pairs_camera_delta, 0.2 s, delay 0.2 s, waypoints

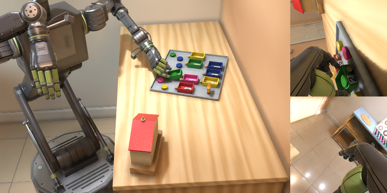R -286 -41 1123, 4 79 61, 28 58 -77, 96, tips 15 -12 123, 21 106 124, 4 106 125, -13 107 122, -28 104 102. L 113 -120 1728, 83 51 22, 16 -61 78, 32, tips 15 -14 124, 15 -79 126, 6 -44 74, -10 -40 66, -21 -39 60. Base. Camera 1000, -4 -79 -61

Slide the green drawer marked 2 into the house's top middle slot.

R: position x=+0 y=+0 z=+0 | L: position x=+0 y=+9 z=+8 rotation rx=+0.1 ry=+0.1 rz=+0.1 grip=-17 thumb thumb_x=+1 thumb_y=-12 thumb_z=-2 index index_x=+1 index_y=+12 index_z=-2 middle middle_x=+0 middle_y=+0 middle_z=-1 ring ring_x=+0 ring_y=+0 ring_z=-1 little little_x=+0 little_y=+0 little_z=-2 | base forward=+0 left=+0 turn_left=+0.0
